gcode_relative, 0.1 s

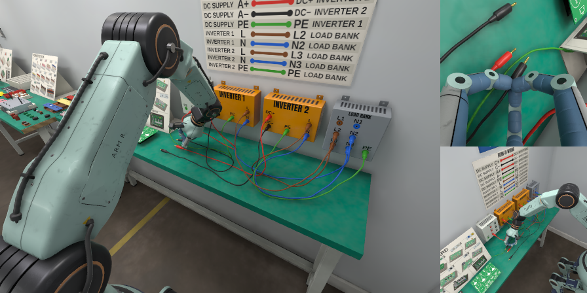R 516 281 34, 1 61 -79, 87 38 31, 1, tips 0 -10 133, 5 2 131, -7 6 133. Camera -2 -275 519, 66 47 -58, 55 -84 -6

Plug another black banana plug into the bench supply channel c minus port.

G91 G1 X-1.9 Y0.2 Z13.1 A0.3 B-0.6 C0.0 S0.0
